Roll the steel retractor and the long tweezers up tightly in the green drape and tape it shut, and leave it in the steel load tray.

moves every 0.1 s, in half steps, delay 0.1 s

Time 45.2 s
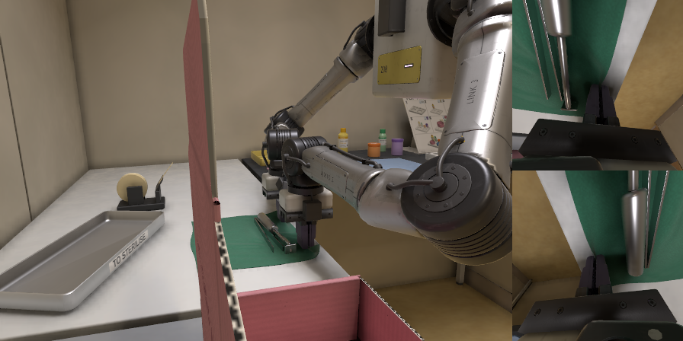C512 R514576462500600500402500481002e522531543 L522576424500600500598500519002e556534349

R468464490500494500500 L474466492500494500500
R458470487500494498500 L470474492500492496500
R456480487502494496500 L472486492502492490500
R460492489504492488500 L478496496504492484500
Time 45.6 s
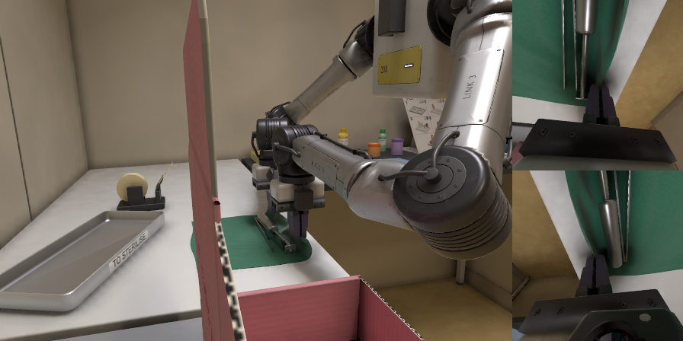C512 R507569460501600500402501478002e518527541 L517570422502600500597498523002e553532349

R464498492506492478500 L484500496506494478500
R468504492506494472500 L486502496506496474500
R472508492506496474500 L484504496506496476500
R480510494504498478500 L486504496504498482500
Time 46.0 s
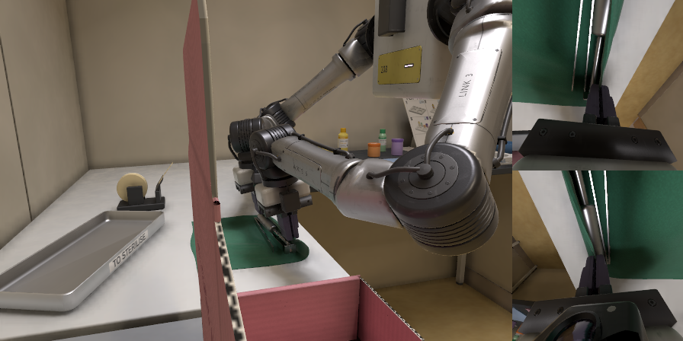C512 R500569458516599505405517473002e514524535 L513570421517598505595482527002e550531350

R486508496504500484511 L490502498504500488511
R494506500 L496500498502500494500
R498502500
hold
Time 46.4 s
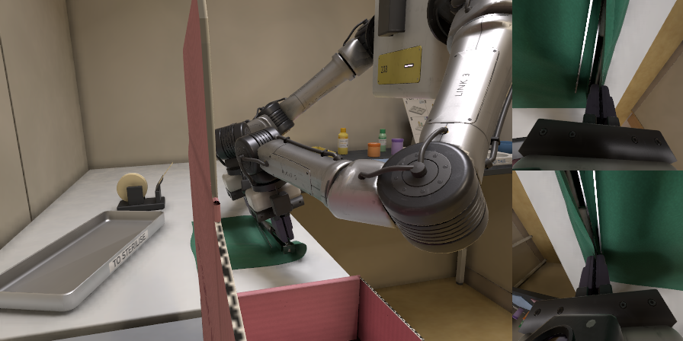C512 R498571457525597507407526474005e512524531 L511571421524597507593475527002e548531352

hold
hold
hold
hold
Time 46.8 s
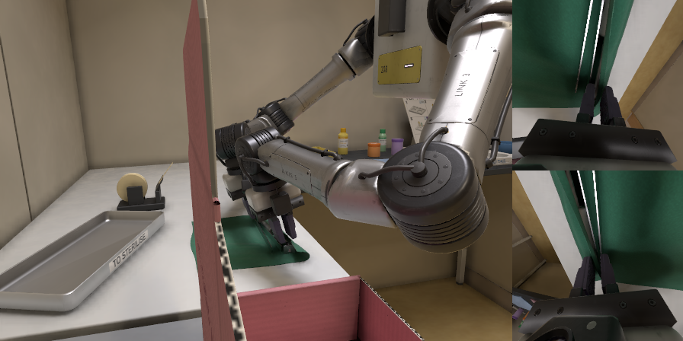C512 R498571457525597507407526474013e512524531 L512571421524597507593475527013e548531351

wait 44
R488500496 L486500496
R476498494 L472496494
R468486492498500506500 L464480492498500508500
R466474492496500512513 L462466489496500516513
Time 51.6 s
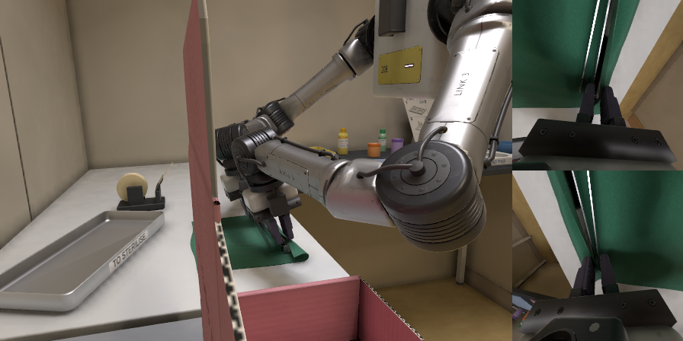C512 R496571456525597507407526474013e512523530 L509571420524597507593475527013e547530352

R456466491496502520500 L446466477494502522500
R438466491494504524500 L422474465494506524500
R414476489494508526500 L401484455494510522500
R402494489496512522500 L395494453496510518500
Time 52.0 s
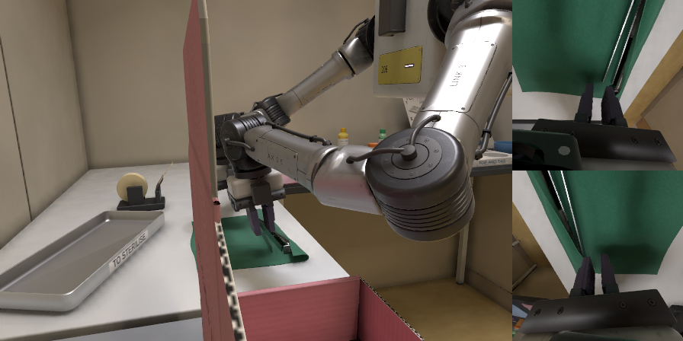C512 R486565454513599504404514474018e509519529 L498564416511599503596489526021e543526350

R404512489496510516500 L399508457498508514500
R416522489498506510500 L406520465498506510500
R438524491 L428524477498504506500
R458520493500502504500 L450522487
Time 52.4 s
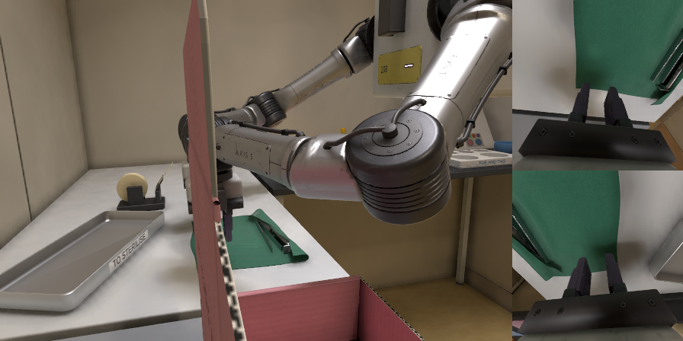C512 R467566452502600501402502480026e506515523 L477565406501600500598499520026e537521351

R480512496 L476516496
hold
hold
hold
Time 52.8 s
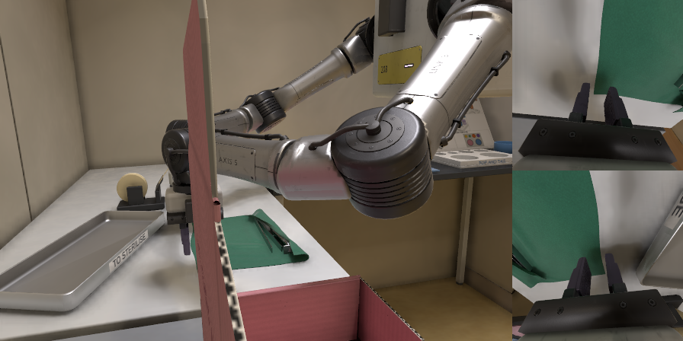C512 R461568451500600500402500481026e505514519 L470568405500600500598500519026e535521354

R498514500 L498512500
R496526500 L498526500
R496534500e502504490 L500534500
R496532498 L500532500
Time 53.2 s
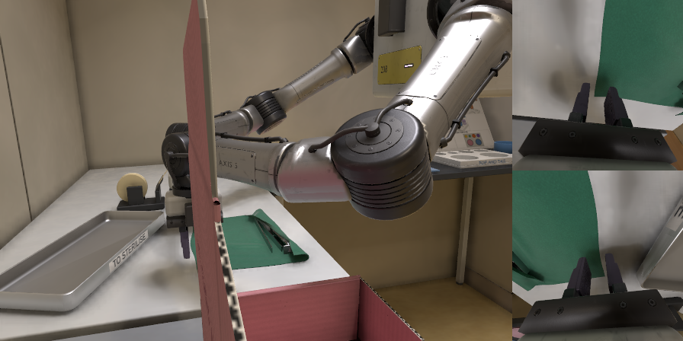C512 R461571451500600501402500481026e506515518 L470571405500600500598500519026e535521355

R496528500 L498528500
R498524500 L500524500
R500514500 L502516500
hold
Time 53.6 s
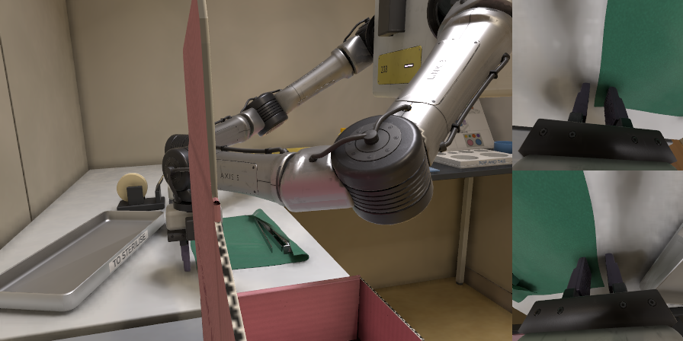C512 R460577451500600501402500481026e507516517 L470577405500600500598500519026e535523356

R502506500500500500474 L502506500500500500473
hold
hold
hold
